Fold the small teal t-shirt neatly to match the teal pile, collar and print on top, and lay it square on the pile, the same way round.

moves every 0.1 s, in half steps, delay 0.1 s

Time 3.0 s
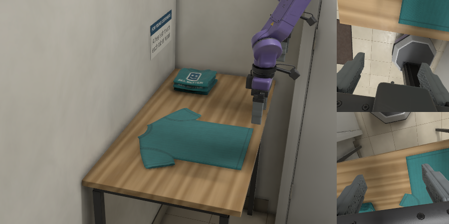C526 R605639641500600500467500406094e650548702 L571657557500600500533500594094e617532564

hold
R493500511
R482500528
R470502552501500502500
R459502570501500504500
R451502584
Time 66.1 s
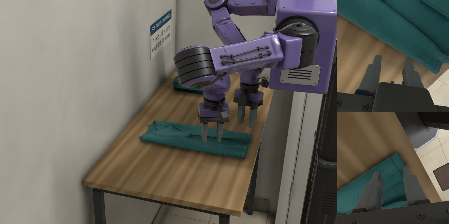C526 R574697617499600493579496438036e552605693 L541696585500600505600500505038e517601513

R498524501503464503500e493508488 L576530495500536500500
R498524501503466503500e493508486 L571530498500534500500
R498522499501470502500 L568528499500532500500
R498522499501472502503 L565526503502530501500
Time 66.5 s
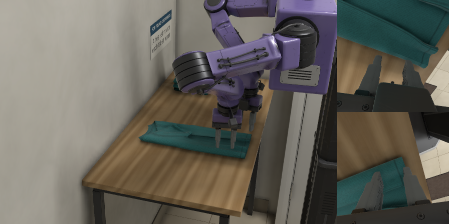C526 R573702617499600494590498456036e550607690 L553701584501600504599500483038e517607517

R499520498501474502500 L561524503502526501500
R499518498501476502500 L554522506502522501500
R499512498 L538516504500516500500
hold
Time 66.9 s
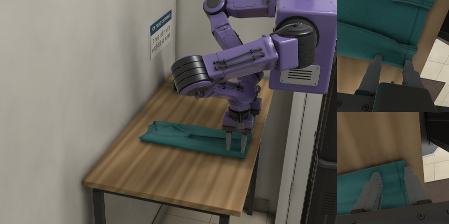C526 R573704617499600495594500467039e550607688 L561704585501600505596501472038e516610522

hold
hold
hold
R500508500 L499508502
R499516502 L499516502e504516499
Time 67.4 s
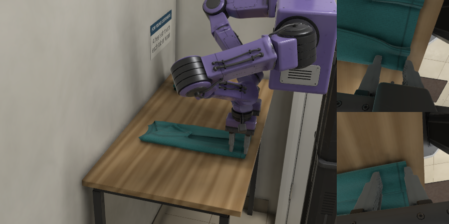C526 R573705617499600495595500469039e549608688 L563705585501600505595500469038e516612524

R501522502 L501522504
R501524502 L501524502
L501518502500500500497
R500510500500500500497 L502510501500500500509
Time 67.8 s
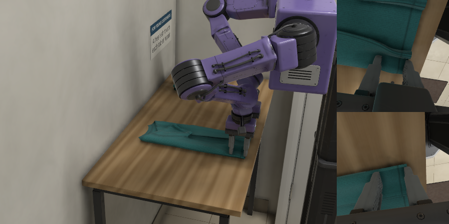C526 R573708617498600495595500469039e550609687 L563708585501600505595500469038e516614524

R500504500500500500496
L500502500
R500502500500500500503
hold
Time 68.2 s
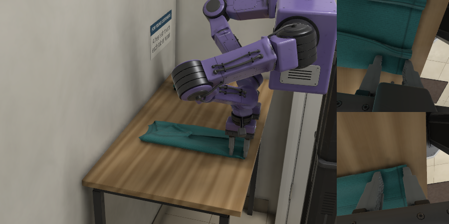C526 R573709617499600495595500469035e550610687 L563709586501600505595500469037e517615525

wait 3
R500502500 L500502500
R500504500 L500504500
hold
R500504500 L500504500
R500504500 L500504500
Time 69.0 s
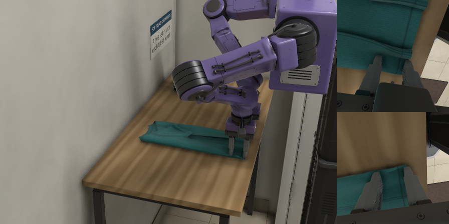C526 R573709617499600495595500469038e550610687 L563709586501600505595500469037e517615525

hold
R500504500 L500504500
hold
R500506500 L500504500
hold
hold
L500504500
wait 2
R498504501500500500496 L500504500500500500496
L498504501
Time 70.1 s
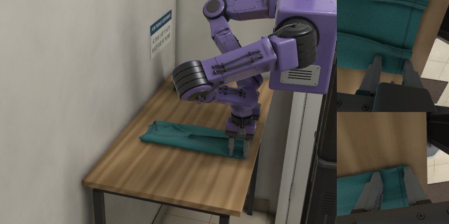C526 R573709617498600495595500469037e550611687 L563709586501600505595500469037e517615525

R495504503500500500496 L495504503500500500494
R493506502 L493504502
R491506504500500500496 L493504502500500500496
R491504504 L491506504
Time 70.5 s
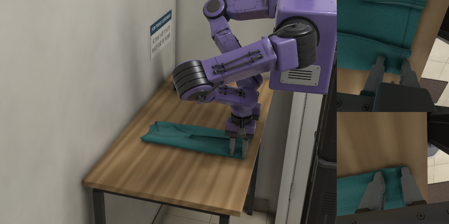C526 R573709617499600495595500469030e550610687 L563709586501600505595500469030e517615525

R491506504500500500495 L491504504500500500496
R489506503 L489504503
R491506504502500501496 L489506503502498501495
R489504503
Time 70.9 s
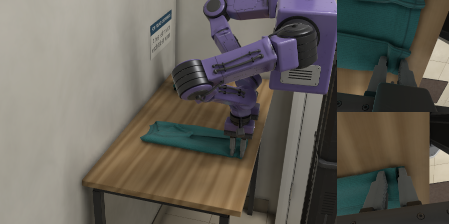C526 R572709617499600495595499470021e550610687 L562709586502600505595500469022e516614525

R491506504502500501496 L491504502500500500496
R489506503 L489504501500500500500
R491506504500500500495 L489506501500500500496
R491506504 L489506501
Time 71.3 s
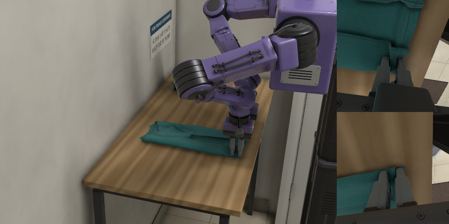C526 R571709617499600495595500470014e550609687 L561709586502600505595500469014e516614525

R491504504500500500497 L491506502499500502497
hold
R493506502
L494504500
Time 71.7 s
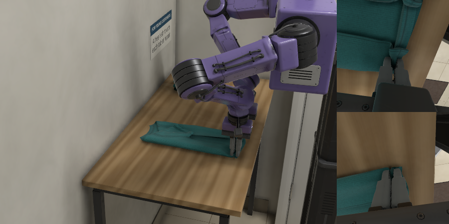C526 R570709618499600495595500470006e550609688 L560709587501600505595500469008e516614525

hold
R498506501500500500490 L496506501
L496506501
R498504501
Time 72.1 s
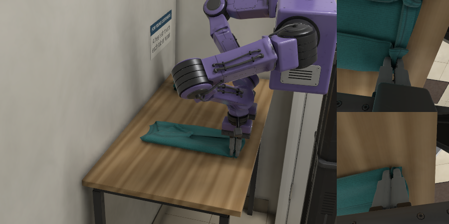C526 R570709618499600495595500470004e550609688 L560709587501600505595500469008e516614525

hold
R498506501
hold
L496504501
hold
hold
R498504501
L498506499
R498506501
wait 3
R498504501
L498504499
R498506501
hold
L498506499
hold
hold
R498504501
hold
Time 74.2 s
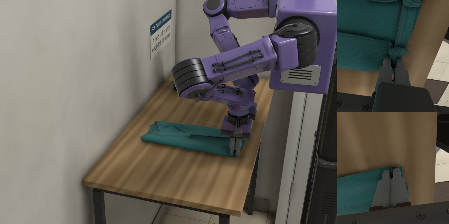C526 R570709618499600495595499470004e550609688 L560709587501600505595501469008e516613525

R498506501
hold
L498504499
hold
hold
L498506501
R498504501
hold
R498506501
L496504499
hold
hold
L498506499
R498504501
hold
R498506501
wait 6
R498504501 L498504499
hold
R498506501
hold
L498506499
hold
hold
R498496501 L496498501
R498488501 L496488501501500498500
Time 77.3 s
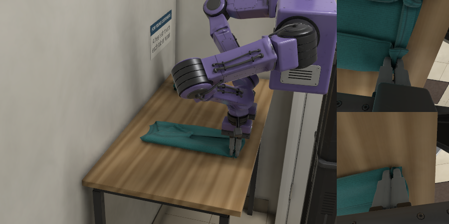C526 R570709618499600495595499470004e550609688 L560709587501600505595501469008e516613525

R495478503 L494480500
R495472503501502498500 L496472501
R493466502 L493466502499500498500
R491464502 L491462504
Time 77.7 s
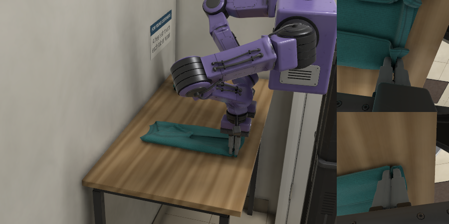C526 R569707618499600495595499470004e549606688 L559707587502600505595500469008e516611524

R487460503499500498500 L486460505499500498500
R482460506 L482460506e497470487
R478456507e509462523 L478458507499500498500
R473456508499500498500 L473456508499500498500
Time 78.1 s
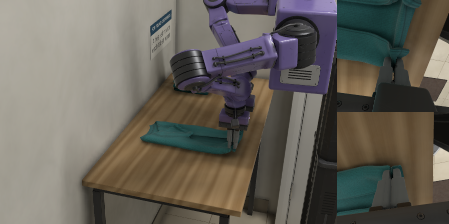C526 R567700619500600495595498469004e550599691 L557700588503600505595499469008e515605523

R468454510 L468454510499500496500
R464454513499500496500 L462454513
R457454514 L455454515
R451456514e516458525 L450456516499500498500e499466487
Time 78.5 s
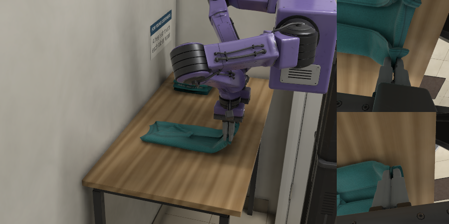C526 R563694620501600494595497469004e551595694 L553694589505600504595497469008e515601521

R444456516499500498500e521468524 L444456518499500496500e504468486
R439458519499500496500e522470528 L439458519e505470487
R432460522e520470526 L432460522499500496500e505474489
R428464523e519478522 L428464523e500478494
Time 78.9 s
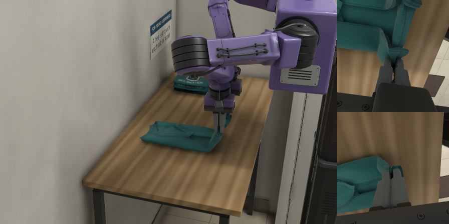C526 R555687622503600494595495469004e554589698 L545688591506600504595495469008e515595519

R423468526499500498500e518480519 L422470523499498498500e500484500
R419472525499500496500e514490516 L417474524499500498500e498488506
R417476526e511494513 L415478525499500496500e497492510
R414482527e506502508 L414482527499500496500e496496515
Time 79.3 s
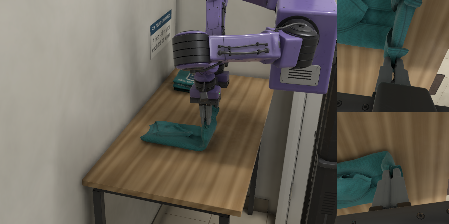C526 R544682626505600493595493469004e557585701 L534683595508600503595493469008e515592519

R412488527501500498500 L412488529e495504517
R412494529499500498500 L412494529499500498500
R412500529499500496500 L412500527499500498500
R414506527 L414506527499500498500
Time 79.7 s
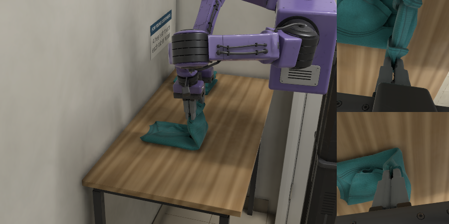C526 R531680630507600493595491469004e558586702 L520680599510599502595491469008e515592521

R419512526 L417512526499500498500
R421516525499500498500e488528489 L421518525499500498500e491524535
R426520524e492522492 L426522522499500498500e495530536
R430526521499500498500e484532481 L430526521
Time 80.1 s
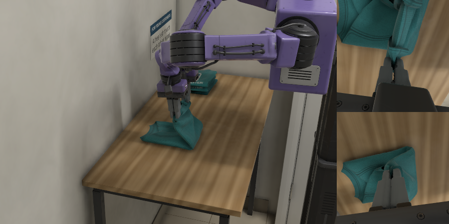C526 R518681634509599492595489469004e556588700 L507682603512599501595489469008e514594527

R435530520499500498500e481534477 L435530520501498498500
R442534518e481538477 L442534518501500496500
R448536517501502498500 L446536517
R453538515501500498500 L453538515499500498500
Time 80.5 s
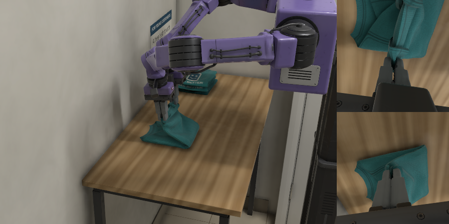C526 R507685638510599491594487470004e553594697 L497686607514599501594487470008e513599532

R459538514501500498500 L460538512
R464538511499500498500 L464540511499500498500
R471540509 L471540509
R475540508499500498500 L475540508
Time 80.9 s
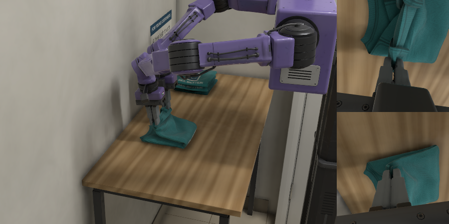C526 R500692640512599491594486469004e551600692 L490693609516599500594485470008e514605540

R480538507 L480538505
R486538505501500498500 L484538504499500498500
R489536503 L489536503
R493534502501500498500 L491534502
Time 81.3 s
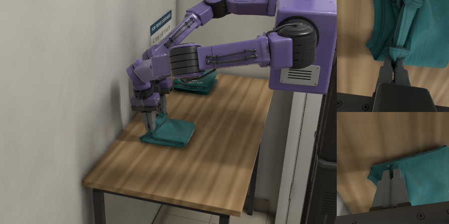C526 R497698641513599491594485469004e549604689 L487699610517599500594484470008e515609544

R495532503e497530487 L494532500
R498528501499500498500 L496528501
R498520501 L498520501500498500500
hold
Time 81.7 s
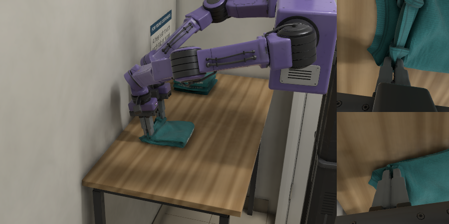C526 R496702641514599491594484470004e549607687 L486703610518598500594483470008e515612546

R500504500
hold
hold
R502494501 L502494499
R502486501 L502486499e498500491
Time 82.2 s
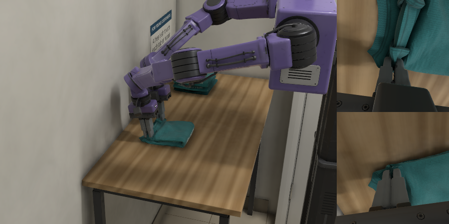C526 R496704641514599490594483470004e549609687 L486704610518598500594483470008e516613547

R504478499501500498500 L504478499499500498500e499494487
R507474496499500498500 L507474498
R514474495499500496500 L512474495499500496500
R518478494 L514476493
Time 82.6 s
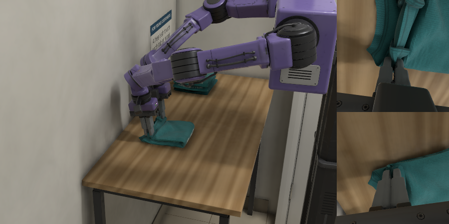C526 R497701641515598490594483470004e549606688 L486701610519598499594482470008e515611545

R521484491499500496500 L518484492499500496500
R525494490499500496500 L521494491
R525504490499500496500 L521504491
R523514491 L521514491499500496500
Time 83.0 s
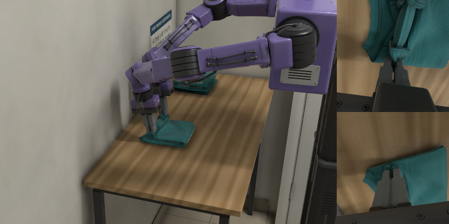C526 R499698640516598490593481470004e550605689 L489699609520598499594481470008e515610543

R518522492499500496500 L518522492
R516526496 L516526494
R511528497 L509526496499500498500
R507524498499500498500 L507524498
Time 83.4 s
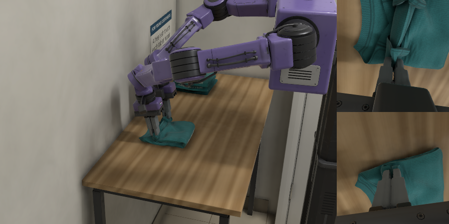C526 R502701639518598489593479470004e550606689 L491702608522598499593479471007e515611542

R502518499 L504518499
hold
hold
hold
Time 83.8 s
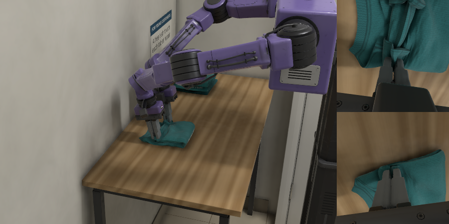C526 R503704639519598489593478470004e550607689 L492705608523597498593478471007e515612543

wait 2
R491500504501500502500 L493500502
R482498506501500504500 L486498505501500504500
R473498508502500507500e499506496 L478498507502500507500
R471498509502500507510 L475500508502500507506
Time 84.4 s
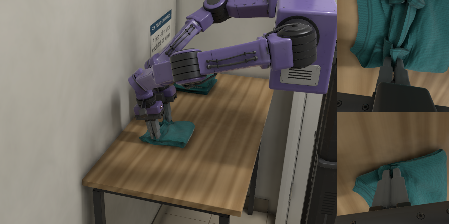C526 R502704639518598489593479470004e550607688 L492705608522597498593478471007e515612543

R475498508 L476500506502500507500
R482498508501500504515 L482498506501500504513
R486498505501500504500 L486498505501500504500
R491498504501500504500 L491498504501500504500
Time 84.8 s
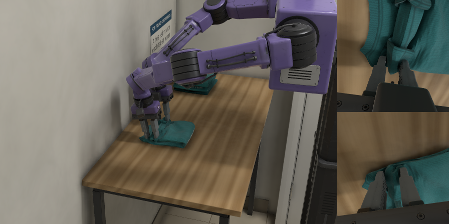C526 R498704640515598490594482470025e549608688 L488705609519598499594482470025e515612544

R489500503503500505500 L491500504503500505500
R486502505502500507500 L487502503502500507500
R480502505504500509500 L480502505504500509500
R473502509503500511500 L471504509503500511500e504506501
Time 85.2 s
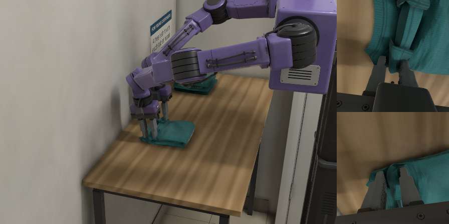C526 R497704641513599491594485470025e549608687 L487704610517599500594484470025e515612545

R466502512504500516500 L464502511504500516500
R460500512506500518500 L459502514506500518500
R457498514507500522500 L459498514507500522500
R458492512508500525504 L457492514508500525504
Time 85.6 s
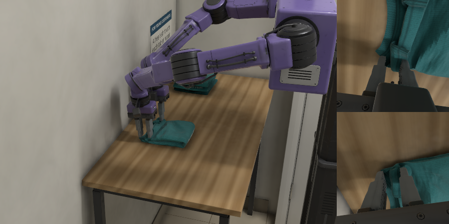C526 R492704642506600493595492469025e549608687 L482705611510600502595492470025e515613545

R462480513508500527500 L460480510508500527500
R466466512508500525506e501472513 L465466509508500525506
R475450508507500520500e505466520 L478450507505500520500
R489438503505500514506 L488438505505500514506
